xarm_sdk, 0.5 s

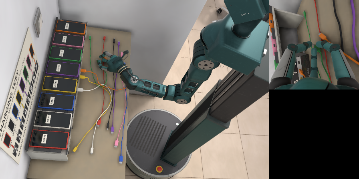R 536 -23 31, 81 -24 -53, -42 40 -82, 13, tips 0 -15 153, 13 8 152, -12 7 152. Base. Camera 205 733 1228, 7 -49 -87, -89 -41 17
arm.set_servo_cartesian([536.3, -23.3, 30.8, -122.9, 13.0, -114.6])
arm.set_gripper_position(77)
arm.move_thumb(0.0, -15.3, 152.7)
arm.move_index(13.2, 7.6, 152.2)
arm.move_middle(-12.4, 7.2, 152.4)
base.move(0.0, 0.0, 0.0)

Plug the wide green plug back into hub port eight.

arm.set_servo_cartesian([540.5, -14.4, 28.8, -123.1, 12.9, -114.6])
arm.set_gripper_position(85)
arm.move_thumb(0.0, -15.4, 152.7)
arm.move_index(13.5, 7.6, 152.3)
arm.move_middle(-14.0, 8.3, 152.7)
base.move(-0.1, 0.0, 0.0)
